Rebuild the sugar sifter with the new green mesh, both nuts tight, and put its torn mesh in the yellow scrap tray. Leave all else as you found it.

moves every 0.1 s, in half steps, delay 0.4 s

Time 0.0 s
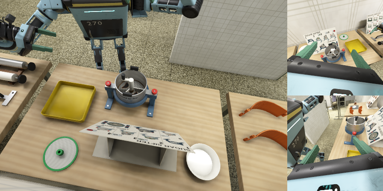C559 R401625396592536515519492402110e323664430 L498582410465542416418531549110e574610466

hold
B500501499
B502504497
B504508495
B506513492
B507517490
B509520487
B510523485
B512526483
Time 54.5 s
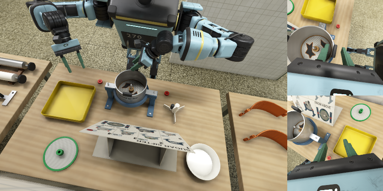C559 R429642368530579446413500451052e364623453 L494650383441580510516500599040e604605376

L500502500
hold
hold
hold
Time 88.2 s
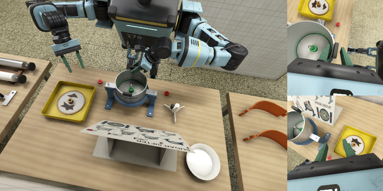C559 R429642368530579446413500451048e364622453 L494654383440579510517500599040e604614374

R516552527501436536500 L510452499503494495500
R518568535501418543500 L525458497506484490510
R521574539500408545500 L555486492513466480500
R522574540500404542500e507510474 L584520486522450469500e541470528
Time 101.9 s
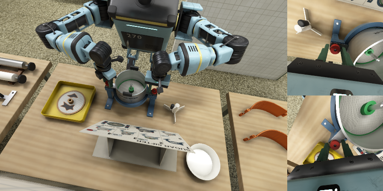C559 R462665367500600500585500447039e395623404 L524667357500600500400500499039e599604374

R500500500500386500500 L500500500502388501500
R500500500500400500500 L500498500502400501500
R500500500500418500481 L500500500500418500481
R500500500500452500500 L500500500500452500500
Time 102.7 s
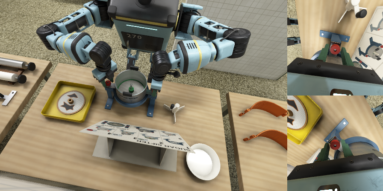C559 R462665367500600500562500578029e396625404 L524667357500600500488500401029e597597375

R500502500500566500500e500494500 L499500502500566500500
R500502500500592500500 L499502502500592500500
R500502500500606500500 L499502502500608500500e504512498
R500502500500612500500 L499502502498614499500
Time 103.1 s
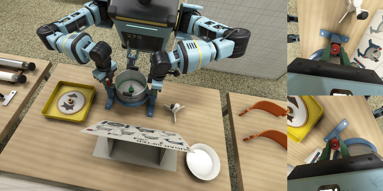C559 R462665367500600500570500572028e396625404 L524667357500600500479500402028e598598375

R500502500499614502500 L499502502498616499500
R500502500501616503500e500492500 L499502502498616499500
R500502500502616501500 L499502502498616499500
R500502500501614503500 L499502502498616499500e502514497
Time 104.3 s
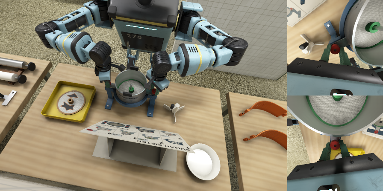C559 R462666367500600500490500401028e395622404 L524667357500600501455499590028e599607373

R500502500502614501500 L500502500497616501500
R500502500502614501500 L500502500497614501500
R500502500502614501500e499490502 L500502500497614501500e501506498
R500502500501616503500 L500502500497614501500
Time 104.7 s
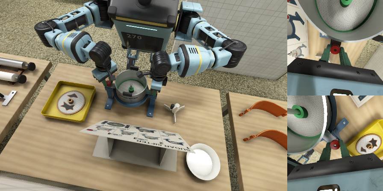C559 R462666367500600500418500443028e395620404 L524667357500600501539499592028e599610373

R500502500501616503500 L500502500497614501500
R500502500502614501500 L500502500498616499500
R500502500502614501500 L500500500498616499500e498504499
R500502500501614503500 L500500500498614499500
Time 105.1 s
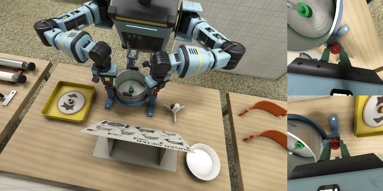C559 R462666367500600500403500525028e395619405 L524667357500600500595500530028e599612372

R500502500502612501500 L500502500498612499500
R500502500502600501500e503488499 L500500500498600499500
R500502500502582501500 L500500500498582499500
R500502500502548501500 L500500500497548501500
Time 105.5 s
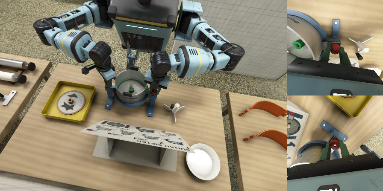C559 R462666367500600499456501590028e395618405 L524667357500600500585500447028e599614372

hold
hold
hold
R500502500502500501511 L500500500498500499511
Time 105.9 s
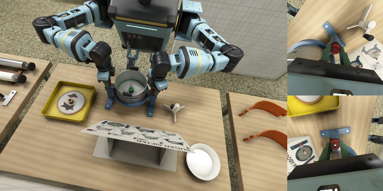C559 R462666367500600499513501599028e395616405 L524667357500600501541501409028e599616372

hold
L500500500
hold
R500498500500482500500 L500500500500482500500
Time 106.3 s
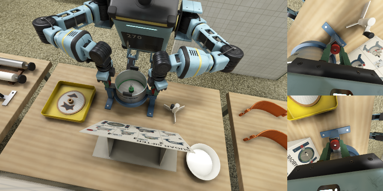C559 R462666367500600499515501599034e395616405 L524667357500600500540500409036e599616372

R500498500500450500500 L500500500502450501500e503490502
R500498500501420498500 L500500500502420501500
R500500500501398498500 L500500500500400500500
R500500500498388499500 L500500500500390500500
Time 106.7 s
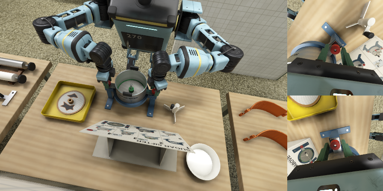C559 R462666367500600500510500600039e395616405 L524667357500600500545500411039e599616372

R500500500498386499500 L500500500502386501500e499488502
R500500500500386500500 L500500500501384503500
R500500500500386500500 L500500500499386502500
R500502500501386498500e500502500 L500500500500386500500e500490500
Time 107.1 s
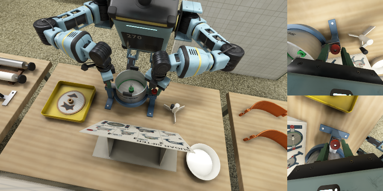C559 R462666367500600500442500582039e395618405 L524667357500600500592500461039e599614372

R500500500501386498500 L500498500502386501500
R500500500500386500500 L500500500502386501500
R500500500500386500500 L500500500502386501500e502490501
R500500500501386498500 L500500500502386501500
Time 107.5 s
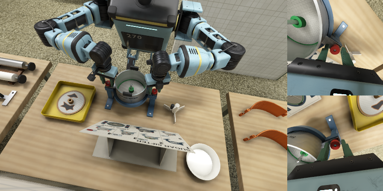C559 R462666367500600500400500510039e395620404 L524667357500600500590500544039e599612372

R500500500501386498500 L500500500500386500500e501486503
R500500500498386499500 L500502500500386500500
R500500500498386499500e500502500 L500498500499386502500
R500500500500386500500 L500500500502386501500e498482503
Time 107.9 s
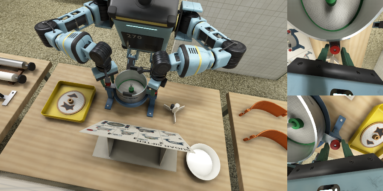C559 R462666367500600500427500431039e395621404 L524667357500600500525500597039e599610373

R500500500501386498500 L500500500502386501500
R500500500501386498500 L500500500500386500500
R498500499500386500500 L500500500500386500500
R500500500500384500500 L500500500502384501500e496488502
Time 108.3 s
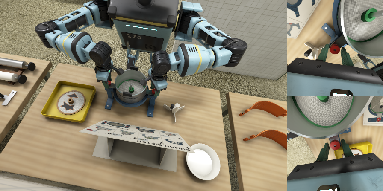C559 R462666367500600500505500400039e395622404 L524667357500600500443500582039e599607373

R500500500500384500500e500500500 L500500500501384503500
R500500500501386498500 L500500500499386502500
R500500500501386498500 L500500500500386500500
R500502500500386500500 L500500500502386501500e495482504
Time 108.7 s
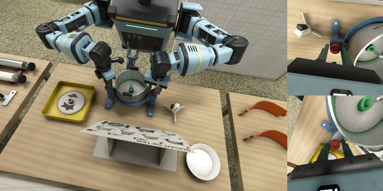C559 R462666367500600500579500438039e395623404 L524667357500600500401500510039e599604374

R500500500500386500500 L500500500502386501500
R500500500500394500500 L500500500502394501500
R500500500500406500500e500496500 L500500500502408501500
R500500500500434500481 L500498500500434500481
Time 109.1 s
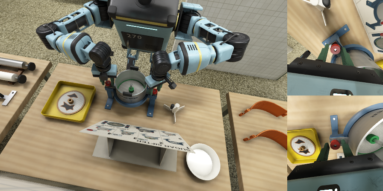C559 R462666367500600500598500519039e395624404 L524667357500600500427500431039e598601375

R500500500500470500500 L500500500500470500500
hold
hold
R500500500500518500500 L499502502500518500500
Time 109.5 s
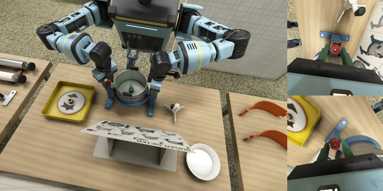C559 R462666367500600500564500577030e395624404 L524667357500600500486500401035e598598375

R500502500500550500500 L499502502500550500500
R500502500500580500500 L499502502500580500500e499510497
R500502500500602500500 L499502502500602500500
R500502500500612500500 L499502502498612499500
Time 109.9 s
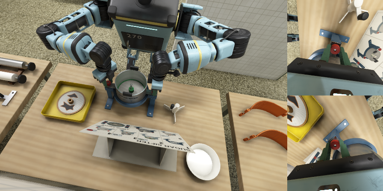C559 R462666367500600500566500575028e395624404 L524667357500600500485500401028e598598375

R500502500499614502500e499492502 L499502502498616499500
R500502500499614502500 L499502502498616499500
R500502500500614500500 L499502502498616499500
R500502500501616503500 L499502502498616499500e499510497
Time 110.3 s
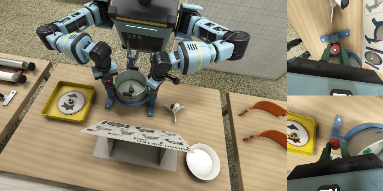C559 R462666367500600500599500515028e395624404 L524667357500600500425500434028e598601374

R500502500501616503500 L499502502498616499500
R500502500502614501500e500492500 L499502502498616499500
R500502500502614501500 L499502502498616499500
R500502500502614501500 L499502502498618499500
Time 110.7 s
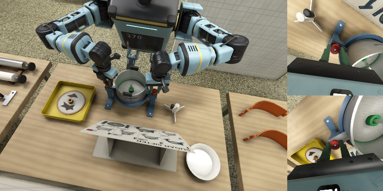C559 R462666367500600500576500435028e395623404 L524667357500600500401500514028e599604374

R500502500502614501500 L500502500498618499500e497508498
R500502500502614501500 L500502500498616499500
R500502500502614501500e500492500 L500502500497616498500
R500502500502616501500 L500502500497616498500
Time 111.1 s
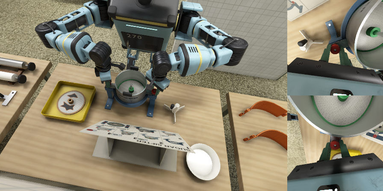C559 R462666367500600500500500400028e395622404 L524667357500600501446499584028e599608373

R500502500502616501500 L500502500498614499500
R500502500502614501500 L500502500497614501500e503508499
R500502500501614503500 L500502500497616501500
R500502500501614503500 L500502500497616501500
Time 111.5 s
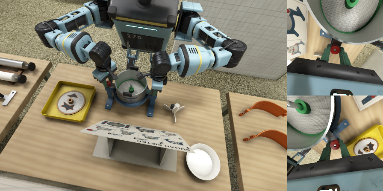C559 R462666367500600500424500435028e395621404 L524667357500600501529499596028e599610373

R500502500501614503500e500490500 L500502500497614501500e500508500
R500502500501614503500 L500502500497614501500
R500502500501616503500 L500502500497616501500
R500502500502616501500 L500502500498616499500
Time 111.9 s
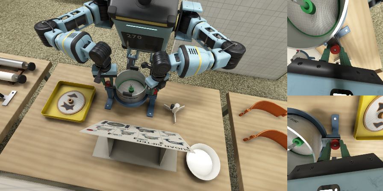C559 R462666367501600500401501515028e395620405 L524667357500600501592500540028e599612372

R500502500502614501500 L500502500498614499500e498504499
R500502500502606501500 L500502500498606499500
R500502500502592501500e503488499 L500502500498592499500
R500502500502566501500 L500502500498566499500
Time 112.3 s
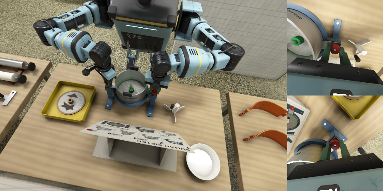C559 R462666367501600499447501585028e395619405 L524667357500600500590500456028e599614372

R500502500502532501500 L500502500498530499500
L500502500498508499500
hold
hold
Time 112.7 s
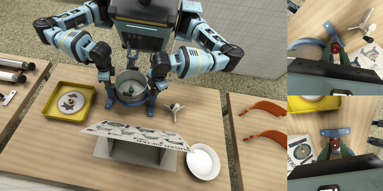C559 R462666367500600499511501599028e395617405 L524667357500600501544501410028e599615372

R500502500502498501511 L500502500498498499511
hold
hold
hold
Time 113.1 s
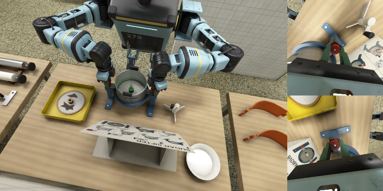C559 R462666367500600499515501599028e395617405 L524667357500600501540501408028e599615372

R500498500500482500500 L500498500499482502500
R500498500500450500500 L500498500499450502500
R500498500501420498500 L500500500500420500500
R500500500501400498500 L500500500502400501500e499486502
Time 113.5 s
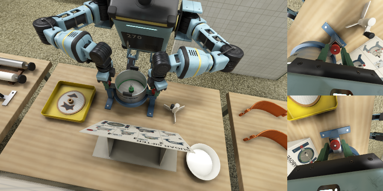C559 R462666367500600500514500599039e395617405 L524667357500600500541500409039e599615372

R498500499500390500500 L500500500502390501500
R500500500500386500500 L500498500502386501500
R500500500500384500500 L500502500502386501500
R500500500501384498500e500502500 L500500500500386500500e500490500
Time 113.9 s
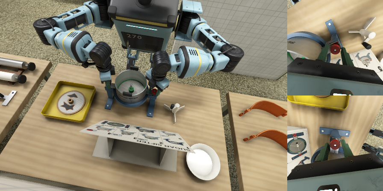C559 R462666367500600500462500592039e395618405 L524667357500600500582500443039e599614372

R500502500501386498500 L500500500500386500500
R500500500499386497500 L500498500502386501500
R500500500498386499500 L500500500502386501500e499486502
R500500500500386500500 L500502500500386500500
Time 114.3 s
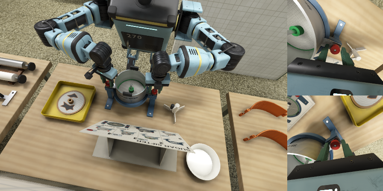C559 R462666367500600500405500531039e395620404 L524667357500600500597500524039e599612372

R500500500500386500500 L500500500499386502500
R500500500501386498500e500500500 L500500500501386503500e501490503
R500500500501386498500 L500500500502384501500
R500500500500386500500 L500500500502386501500
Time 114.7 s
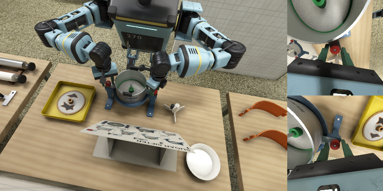C559 R462666367500600500415500448039e395621404 L524667357501600500545500589039e599610373

R500502500500386500500 L500500500500386500500e501488503
R500500500501386498500 L500500500500386500500
R500500500501386498500e499500502 L499500502502386501500e495484504
R500500500499386497500 L500500500502386501500
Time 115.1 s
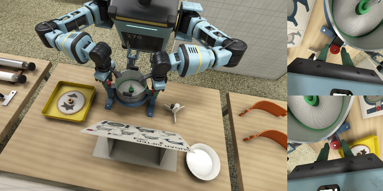C559 R462666367500600500483500401039e395622404 L524667357500600500462500592039e599608373

R500500500500386500500 L500500500500386500500
R500500500500386500500 L500500500500386500500
R500500500501386498500 L500498500500386500500e500482504
R500500500501384498500 L500500500502386501500
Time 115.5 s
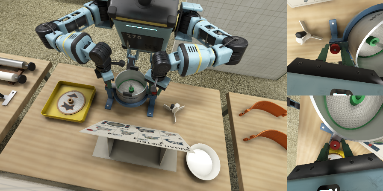C559 R462666367500600500564500423039e395623404 L524667357500600500405500531039e599605374

R500500500500384500500 L498500499501386503500
R500500500500386500500e500498500 L500500500500386500500e497482505
R500500500500394500500 L502500501500392500500
R500500500500408500500 L500500500502406501500
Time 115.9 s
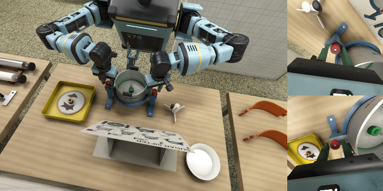C559 R462666367500600500600500498039e395624404 L524667357500600500414500449039e598602374

R502500501500434500481 L500500500502434501481
R500500500500470500500 L500500500500470500500
L500500500
R500500500500500500500
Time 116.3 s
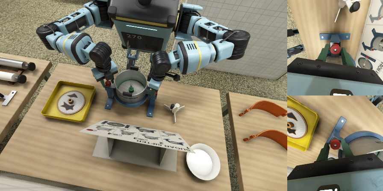C559 R462666367500600500572500569039e395624404 L524667357500600500476500403039e598599375

R500500500500518500500 L500500500500520500500
R500502500500550500500 L500502500500550500500e498502499
R500502500500580500500 L500502500498580499500
R500502500500600500500 L500502500498602499500
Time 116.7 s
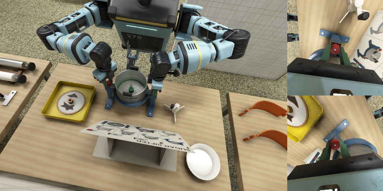C559 R462666367500600500562500579028e396625404 L524667357500600500490500401028e598599375

R500502500500612500500e499492502 L500502500498612499500
R500502500499614502500 L500502500498614499500
R500502500499614502500 L500502500498614499500
R500502500499614502500 L500502500498614499500
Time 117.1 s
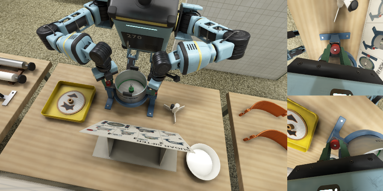C559 R462666367500600500593500536028e395625404 L524667357500600500439500420028e598600375

R500502500500614500500 L500502500498614499500e501508498
R500502500502614501500e500490500 L500502500498614499500
R500502500502616501500 L500502500498614499500
R500502500502616501500 L500502500497614501500
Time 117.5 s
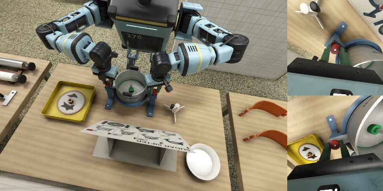C559 R462666367500600500588500453028e395624404 L524667357500600501400500494028e599604374

R500502500502614501500 L500502500497614501500
R500502500502614501500 L500502500498616499500e503508499
R500502500502614501500 L500502500498616499500
R500502500502614501500 L500502500497614498490
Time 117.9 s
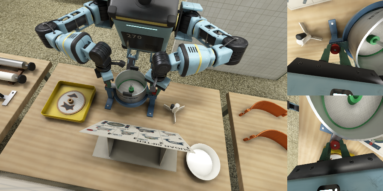C559 R462666367501600500521499402028e395622404 L524667357500600501430499571028e599607373

R500502500502614501500e500494500 L500502500496614500500
R500502500502616501500 L500502500497614501500
R500502500502616501500 L499502502497614501500e503506499
R500502500502614501500 L499502502497614501500
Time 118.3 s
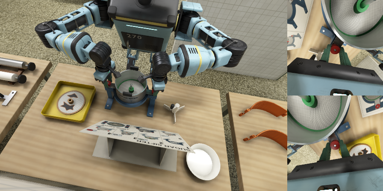C559 R462666367500600499440500420028e395622404 L524667357500600501508499600028e599609373

R500502500502614501500 L499502502497616501500
R500502500502614501500e503488499 L499502502497616501500
R500502500501614503500 L499502502497614501500
R500502500501616503500 L499502502498614499500e503508499
